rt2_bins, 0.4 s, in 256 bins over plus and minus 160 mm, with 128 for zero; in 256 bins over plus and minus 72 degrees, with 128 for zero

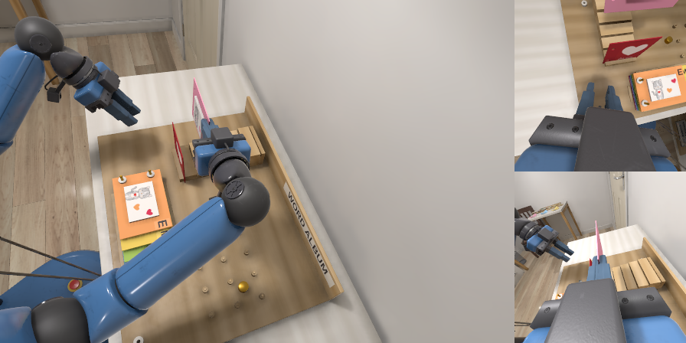R 558 124 218, 0 96 -29, 100 -2 -7, 1. L 415 282 124, 54 -20 -82, -34 -94 0, 24. Base. Camera 444 -284 692, 30 49 -82, 93 -34 14

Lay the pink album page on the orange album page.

0 110 111 121 123 168 124 254 128 128 128 128 128 128 190 128 128 128
